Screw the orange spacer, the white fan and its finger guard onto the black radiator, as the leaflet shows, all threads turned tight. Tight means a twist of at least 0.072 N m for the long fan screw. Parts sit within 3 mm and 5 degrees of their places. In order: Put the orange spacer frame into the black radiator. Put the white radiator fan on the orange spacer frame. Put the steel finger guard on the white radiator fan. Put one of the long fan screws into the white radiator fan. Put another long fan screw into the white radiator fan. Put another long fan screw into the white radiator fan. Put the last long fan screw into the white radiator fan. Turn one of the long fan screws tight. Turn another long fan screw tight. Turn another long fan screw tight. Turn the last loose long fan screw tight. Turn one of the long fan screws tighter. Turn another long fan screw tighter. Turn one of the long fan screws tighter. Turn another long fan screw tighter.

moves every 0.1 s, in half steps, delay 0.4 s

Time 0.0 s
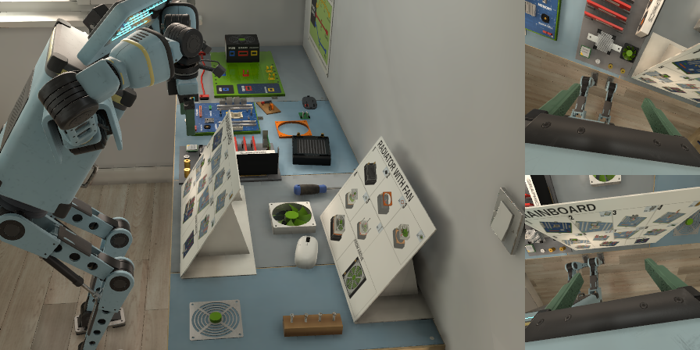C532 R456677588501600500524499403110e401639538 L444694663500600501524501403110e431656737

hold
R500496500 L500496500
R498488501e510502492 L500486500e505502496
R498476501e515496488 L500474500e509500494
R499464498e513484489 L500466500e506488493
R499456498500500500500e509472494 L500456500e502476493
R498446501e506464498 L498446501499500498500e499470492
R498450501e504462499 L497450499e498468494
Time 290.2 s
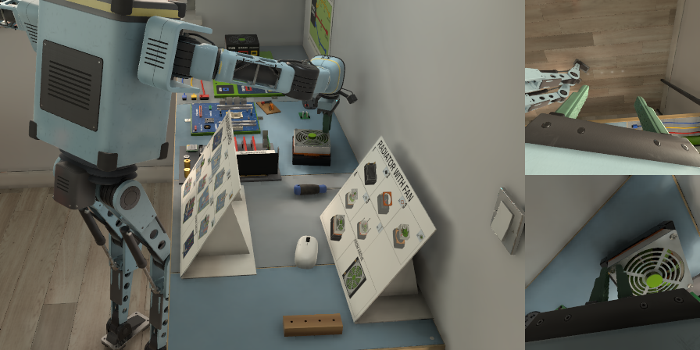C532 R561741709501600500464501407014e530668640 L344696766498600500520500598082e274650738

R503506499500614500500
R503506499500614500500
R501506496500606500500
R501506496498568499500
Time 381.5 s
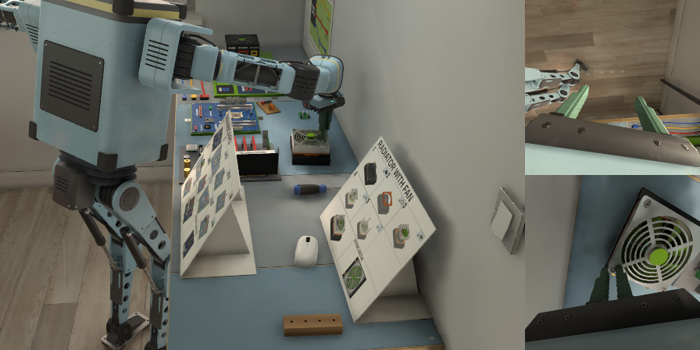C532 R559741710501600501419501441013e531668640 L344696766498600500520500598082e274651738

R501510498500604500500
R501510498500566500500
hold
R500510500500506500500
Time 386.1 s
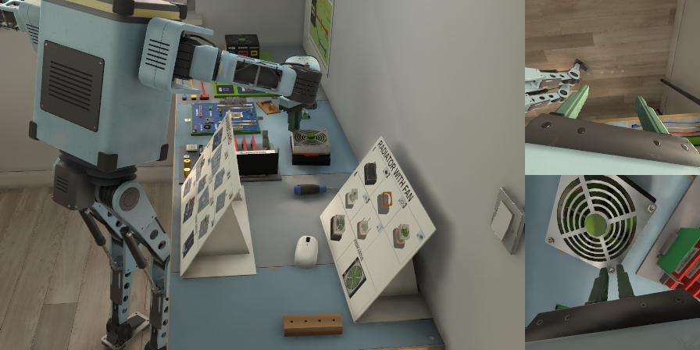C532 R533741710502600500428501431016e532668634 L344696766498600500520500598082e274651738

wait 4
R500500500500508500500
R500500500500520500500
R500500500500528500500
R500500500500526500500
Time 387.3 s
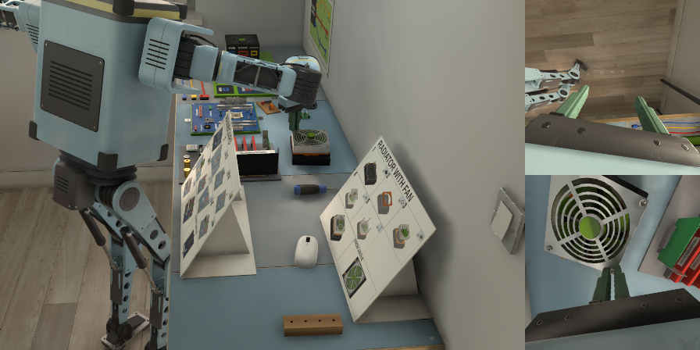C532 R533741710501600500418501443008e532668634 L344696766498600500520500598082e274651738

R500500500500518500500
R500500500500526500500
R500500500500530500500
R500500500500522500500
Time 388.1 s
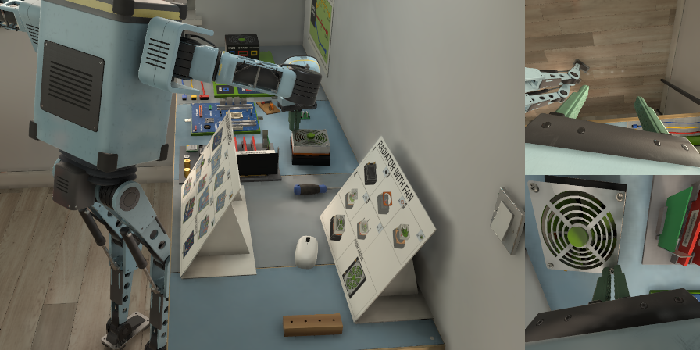C532 R533741710502600500405502468008e531669634 L344696766498600500520500598082e274651738

R501500498500524500500
R501500498500528500500
R500500500500530500500
R500502500500530500500
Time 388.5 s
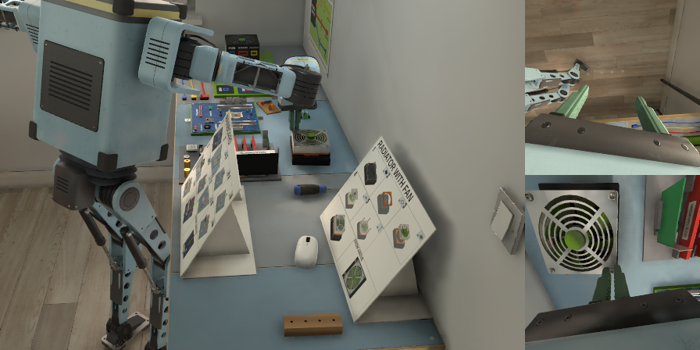C532 R533741710502600500403502476008e531669634 L344696766498600500520500598082e274651738

R500500500500530500500
R500502500500526500500
R500500500500518500500
R500500500500492500500
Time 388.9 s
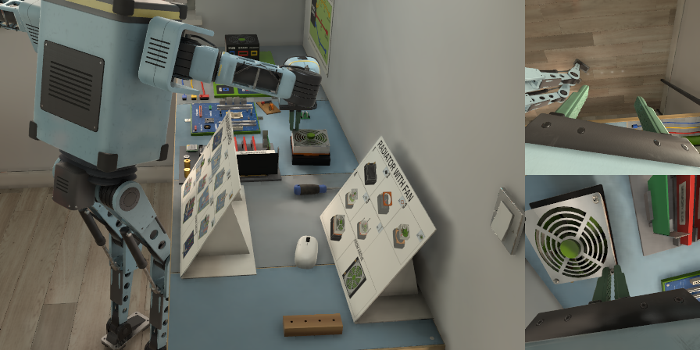C532 R533741709502600500400502498007e531670633 L344696766498600500520500598082e274651738

hold
hold
hold
hold
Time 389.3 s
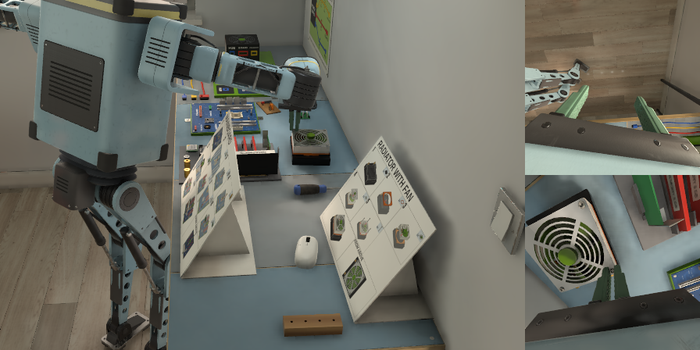C532 R533741709502600500401502513007e531670633 L344696766498600500520500598082e274651738

R500500500500500500510
R500500500500500500507
hold
hold
hold
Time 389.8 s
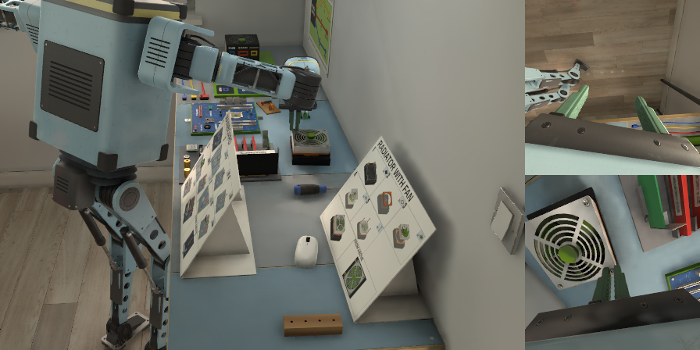C532 R533741709502600500400502507008e531670633 L344696766498600500520500598082e274651738

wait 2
R500500500500482500500
R500500500500444500500
R498500499500416500500
R498500499500408500500
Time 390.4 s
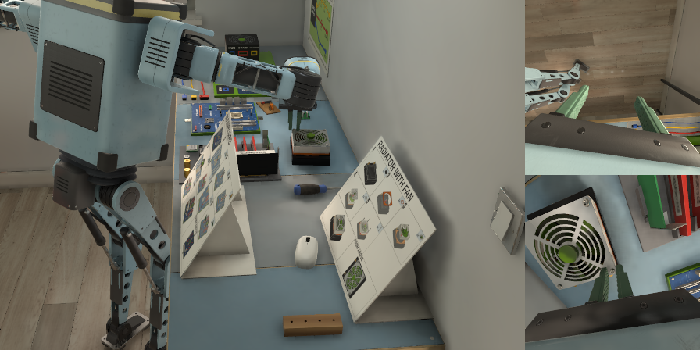C532 R533741709502600500400502507015e531670633 L344696766498600500520500598082e274651738

R500500500499424502500
R500500500499460502500
R500500500
hold
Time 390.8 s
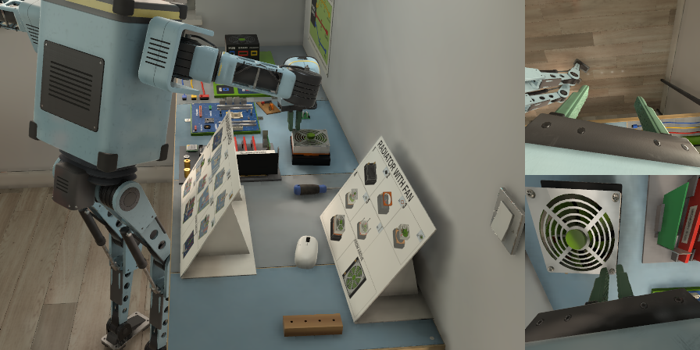C532 R533741709502600500407502463015e531670633 L344696766498600500520500598082e274651738

hold
hold
R500500500500500500485
hold
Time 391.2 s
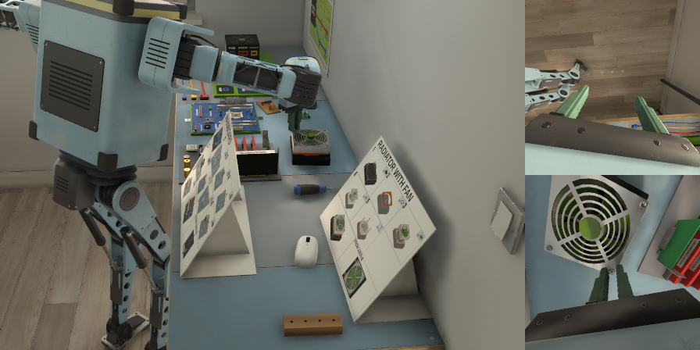C532 R533741709501600500420501440015e531669633 L344696766498600500520500598082e274651738

hold
hold
hold
hold
hold
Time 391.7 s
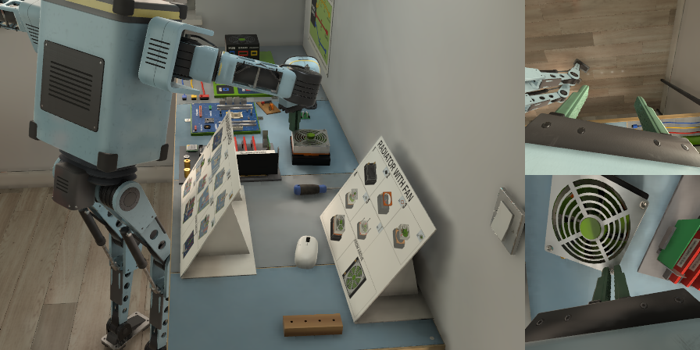C532 R533741709501600500420501440008e531669633 L344696766498600500520500598082e274651738

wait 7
R498500499500504500500
R498500499500514500500
R500500500500520500500
R501500498500518500500
R501500498500514500500
R500500500500510500500
R500500500500508500500
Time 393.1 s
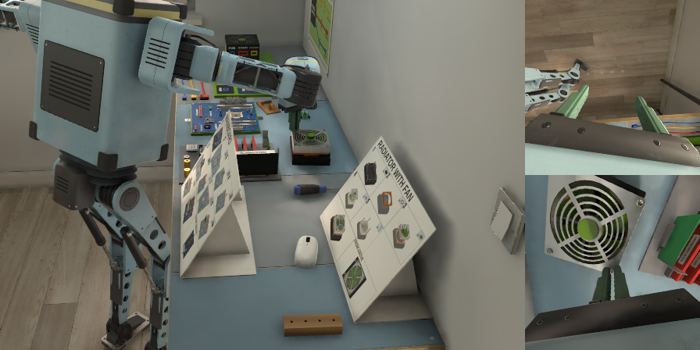C532 R533741709501600500416501445008e531670633 L345696766498600500520500598082e274651738

R500500500500506500500
R500500500500506500500
R501500498498508499500
R501500498500508500500
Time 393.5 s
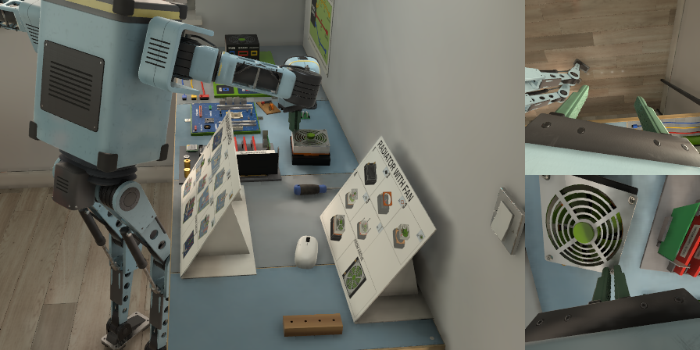C532 R533741709501600500412501453008e531670633 L344696766498600500520500598082e274651738

R500500500500508500500
R500500500500506500500
R500500500500506500500
R500500500500508500500
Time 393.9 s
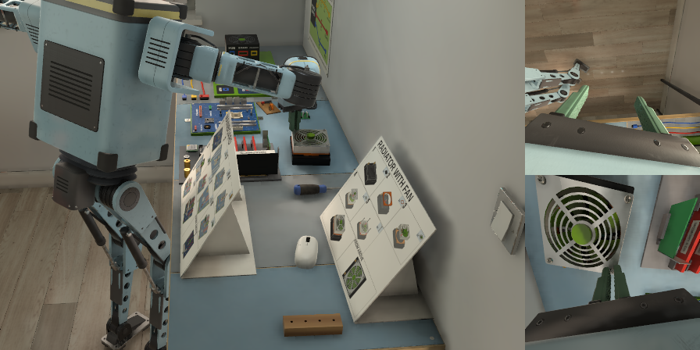C532 R533741709502600500409501458008e531670633 L344696766498600500520500598082e274651738

R500500500500508500500
R500500500500508500500
R500500500500512500500
R500500500500518500500
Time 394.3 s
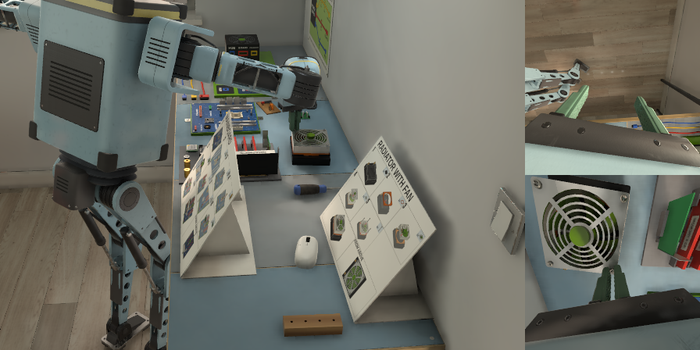C532 R533741709501600500407501462008e531670633 L344696766498600500520500598082e274651738

R500500500500522500500
R500500500500522500500
R500500500500520500500
R500500500500520500500
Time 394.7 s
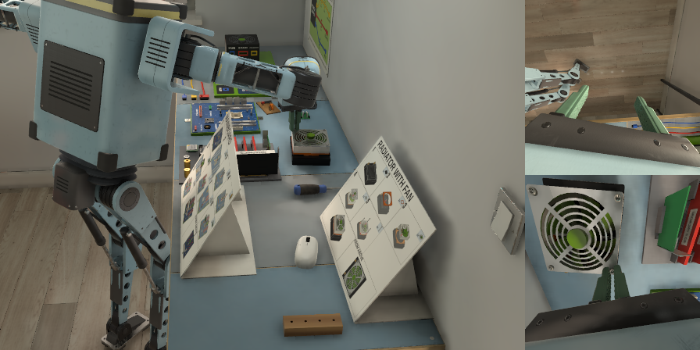C532 R533741709501600500405501470008e531670633 L344696766498600500520500598082e274651738

hold
R500500500500504500500
hold
hold
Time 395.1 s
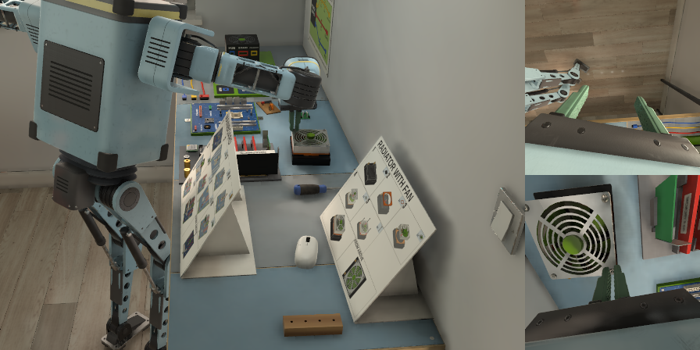C532 R533741709501600500401501484007e531671633 L344696766498600500520500598082e274651738

R500500500500500500510e489538494
R500500500500500500507e487542493
R501500498
hold
hold
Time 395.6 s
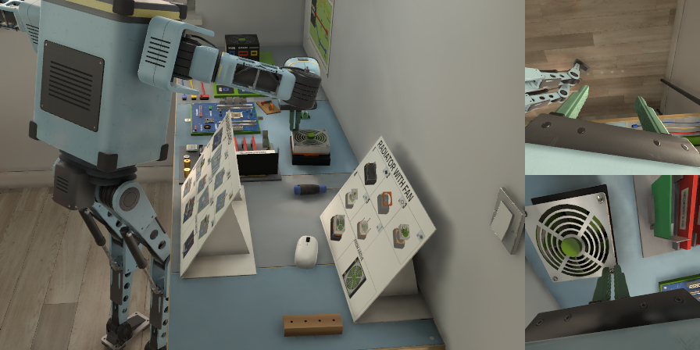C532 R533741709501600500401501490007e531671633 L344696766498600500520500598082e274651738

hold
hold
hold
R500502500500500500486
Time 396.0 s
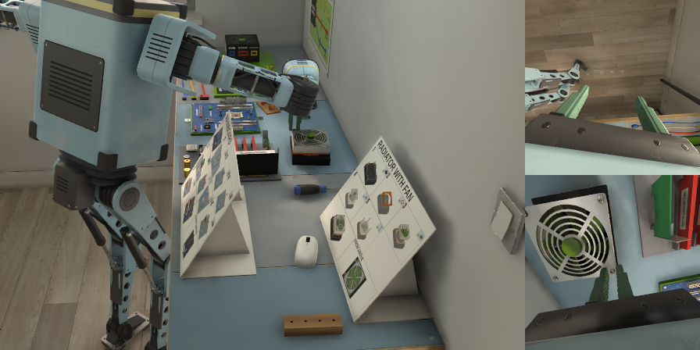C532 R533740709501600500401501490014e529676632 L344696766498600500520500598082e274651738

R499506502
R500512500
R499518497
R499524497
R498530495498500499500
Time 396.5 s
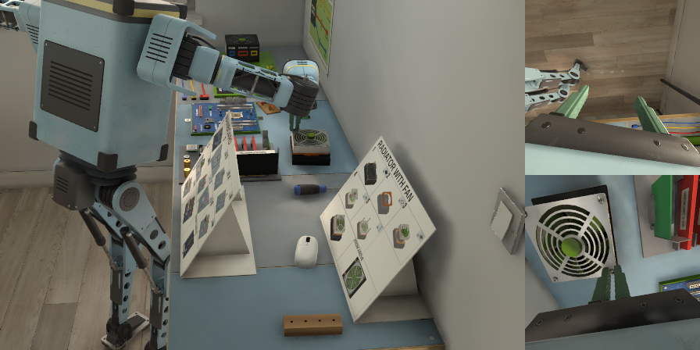C532 R533741709501600500401501490008e529676632 L344696766498600500520500598082e275651738

hold
hold
R498530495497540501500
R498530493497582501500
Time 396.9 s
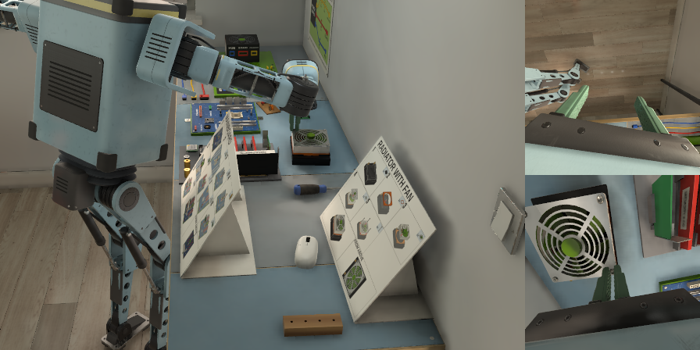C532 R533741709502600501401502490007e529676632 L344696766499600500520500598082e275651738

R498530493499596502500
R500530494497598501500
R500532494497598501500
R500532494497598501500
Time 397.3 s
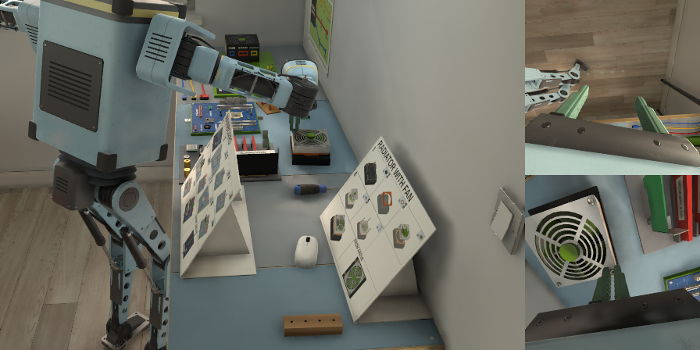C532 R533741709502600501400502501008e529677632 L344697766498600500520500598082e275651738

R501532492497598501500
R501532492497592501500
R499532491496558501500
R499532491496522501500
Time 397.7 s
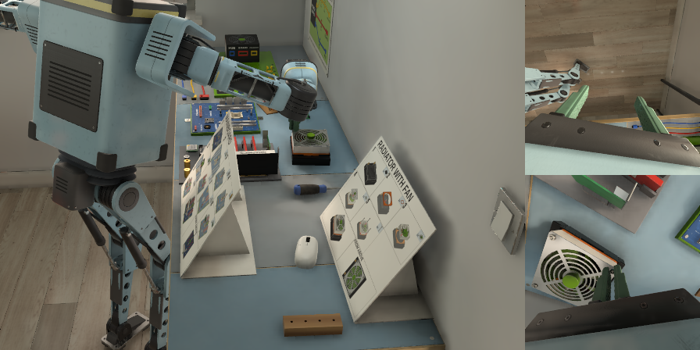C532 R533741709502600501432500574008e528679631 L344697766499600500520500598082e274651738

hold
hold
R504502501500500500500
hold
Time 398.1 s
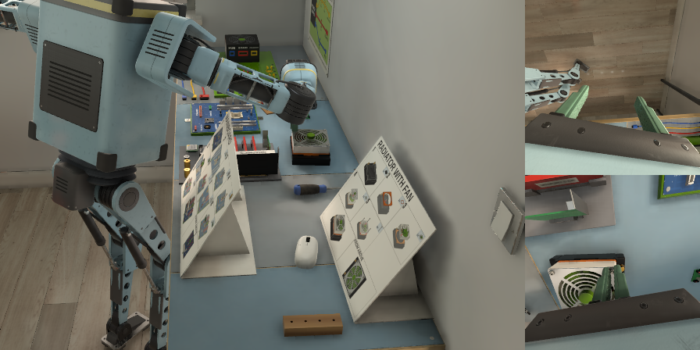C532 R533741710502600502479499598008e527681631 L344697766499600500520500598082e274651738

hold
hold
R500500500500500500500
hold
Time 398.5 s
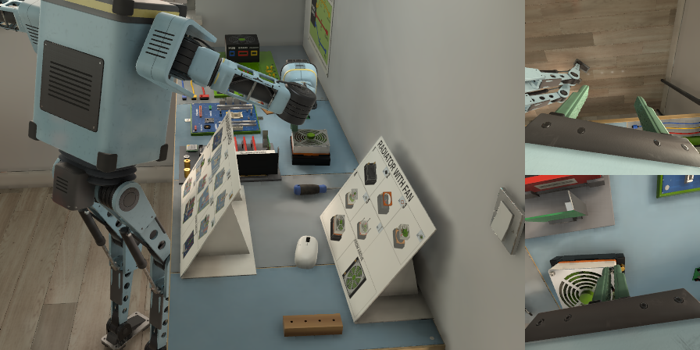C532 R533741710502600501479499598008e527682631 L344697766498600500520500598082e274652738

hold
hold
hold
hold
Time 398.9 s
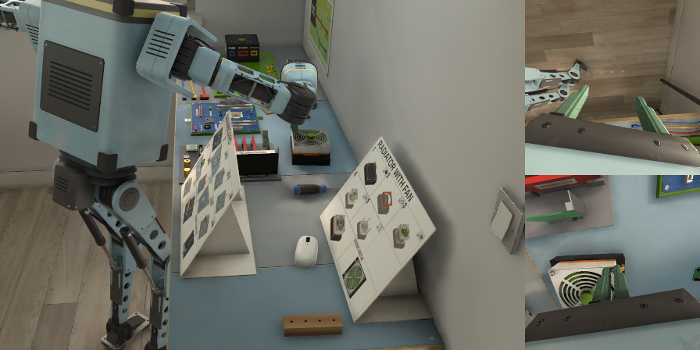C532 R533741710502600501479499598008e527682631 L344696766499600500520500598082e274652738

hold
hold
hold
R500500500500500500510
R500500500500500500506
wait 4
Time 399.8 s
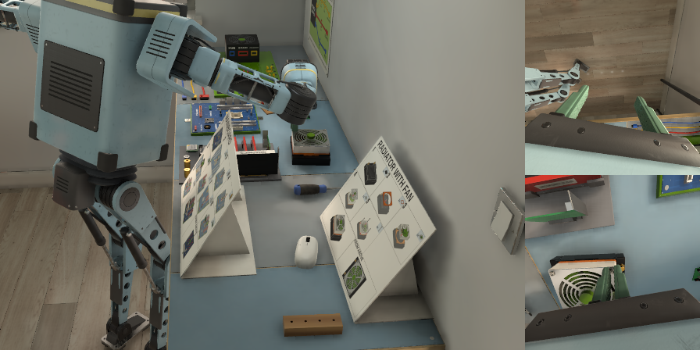C532 R533740710502600502479499598014e527681631 L344696766498600500520500598082e274651738

hold
R499516496497540501486
R499528491497582501500
R496530494497596501500
R496530492497598501500
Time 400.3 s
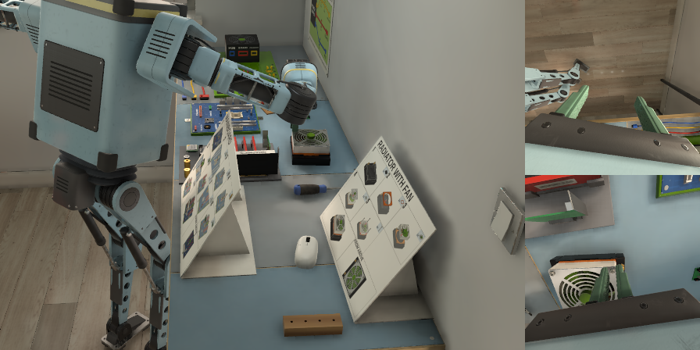C532 R533740710502600502479499598014e527681631 L344696766498600500520500598082e274651738

R494530492497598501500
R494530494497598501500
R494530494497598501500
R493530495499590502500
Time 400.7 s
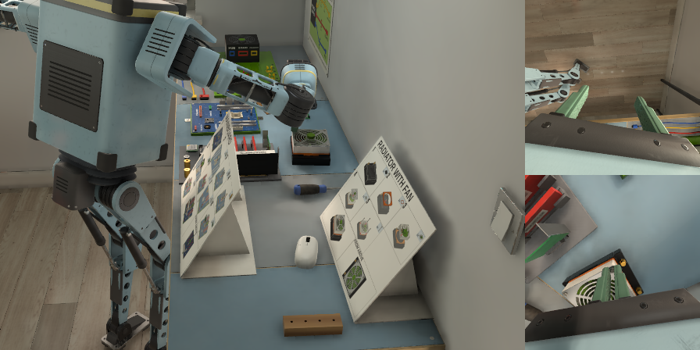C532 R534741710502600501535498594008e526683631 L344696766499600500520500598082e274651738

R495530496499556502500
R494530498497520501500
hold
hold
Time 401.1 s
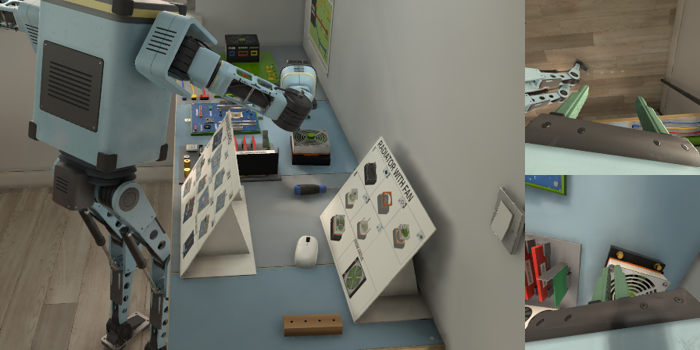C532 R534741709502600501589498546008e525687631 L344696766498600500520500598082e275651738

R498520499497500501518
R498510499
R500504500499500502500
R496498499499492502500
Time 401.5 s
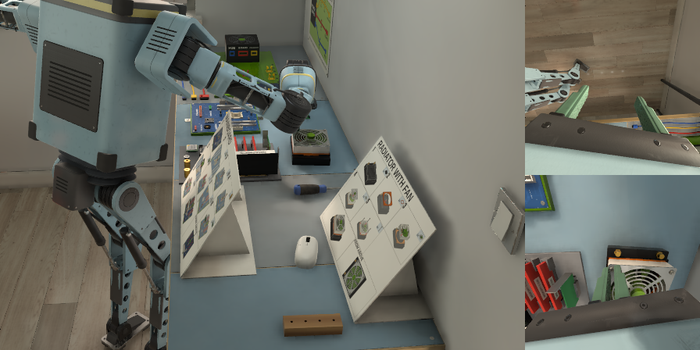C532 R533741709502600501595497531008e524688631 L344696766498600500520500598082e275651738

R496494499500458500500
R498490499500420500500
R501488496500402500500
R501486490500398500500
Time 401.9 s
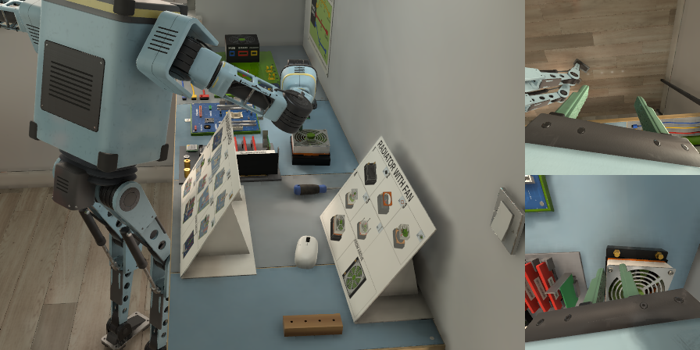C532 R534741709502600500595498531026e524688631 L345696767498600500520500598082e275652738

R500492477499398502500
R500498464498398499500
R500502458498400499500
R502500458499400502500
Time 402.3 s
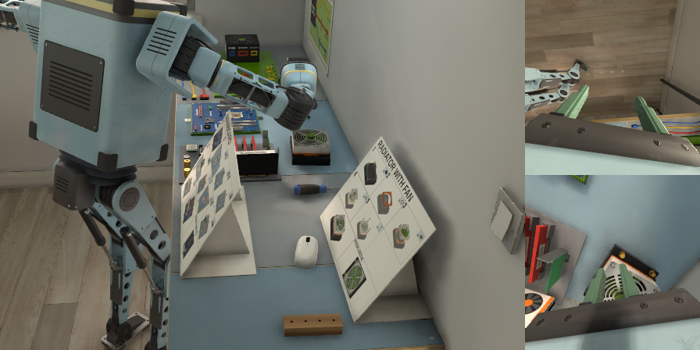C532 R534738708502600501561498579026e526685630 L344696766499600500520500598082e274652738

R500500458499398502500
R499502460500398500500e508472460
R500502458498398499500e505472461
R502500458498400499500e502474463
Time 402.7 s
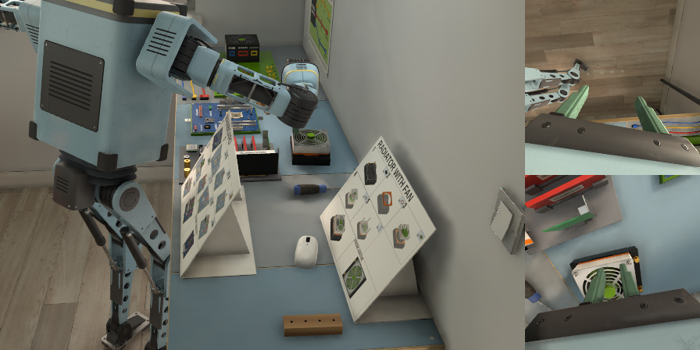C532 R534737700503600500489500599026e528680623 L344696766499600500520500598082e274651738

R501500460499400502500
R499504461497398501500
R500508470498398499500
R500516483498398499500
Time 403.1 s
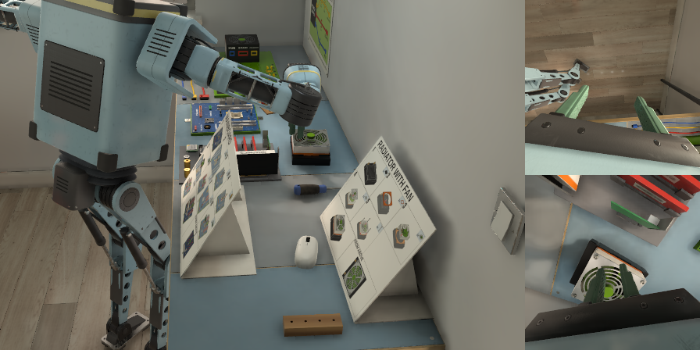C532 R534738692503600500429502570026e529675615 L344696766498600500520500598082e275652738

R500516494499400502500
R501512498499406502500
R500506500500442500500
R500502500498480499500
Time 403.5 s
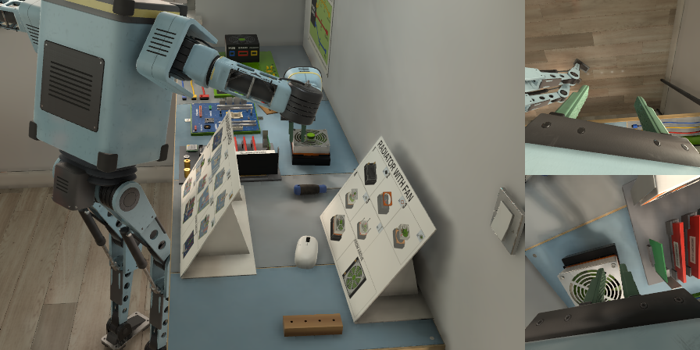C532 R534739684503600500400503492026e529670608 L344696766498600500520500598082e274652738

hold
R500500500500500500500
hold
hold
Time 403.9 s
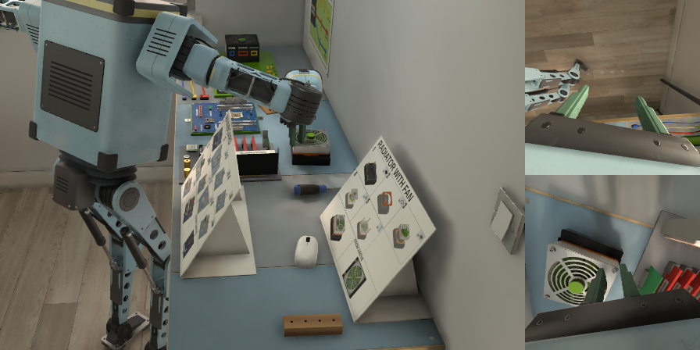C532 R534741684502600501419502441026e529670607 L344696766498600500520500598082e275652738

Re503490503
Re507480505
Re506478506
Re506478506
Re506476506
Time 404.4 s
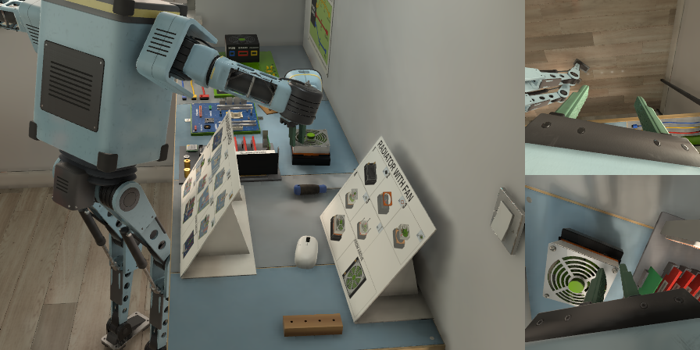C532 R534741684502600500419502441026e529670607 L344696766498600500520500598082e275652738

R500502500e506478506
Re506478508
Re506478508
R499500502e506478508
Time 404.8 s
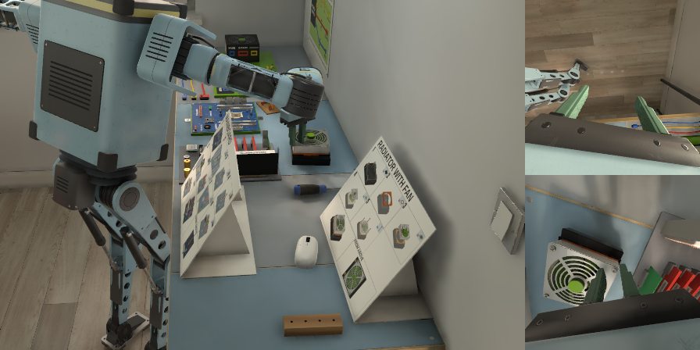C532 R534741684502600500419502441026e531666608 L344696766498600500520500598082e274651738

Re506478508
hold
hold
hold
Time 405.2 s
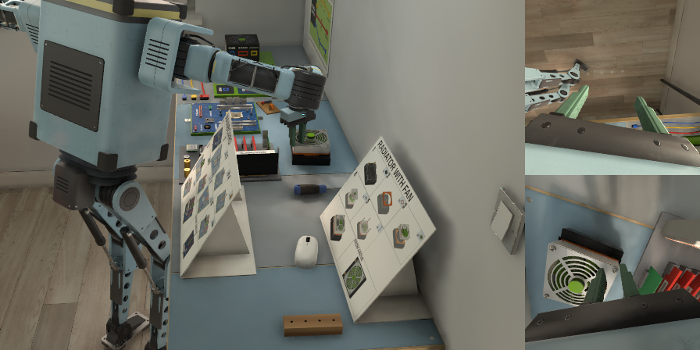C532 R534741684502600500419502441026e532661610 L344696766498600500520500598082e274651738

hold
R497502497500500500474
R495504496
R497504497
R501506498
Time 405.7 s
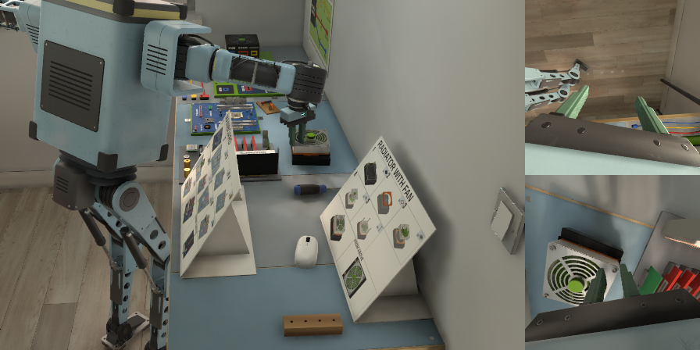C532 R534741684502600500419502441026e532658611 L344696766498600500520500598082e275651738

R499512497
R498518495
R498524493e501500504
R496528492
